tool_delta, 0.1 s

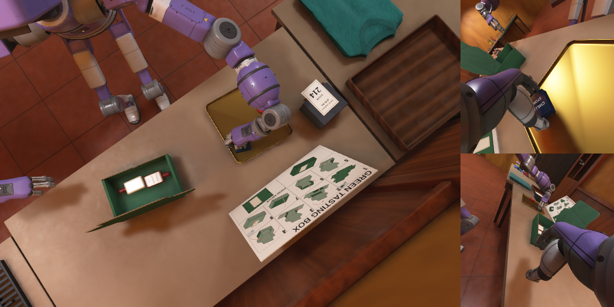R -612 1041 57, 17 98 3, 97 -17 18, 58, tips 15 11 124, 24 83 126, 6 83 125, -10 40 66. L 43 1151 223, 3 99 -17, 98 0 20, 68, tips 15 -6 124, 24 -88 125, 6 -88 125, -10 -40 66. Base. Camera 1179, 0 99 15, 100 0 0

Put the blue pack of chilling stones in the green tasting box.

R500500500500500500501t500500500i500500500m500500500r500500500 L501500507500500500500t500500500i500500500m500500500r500499500 B500500500
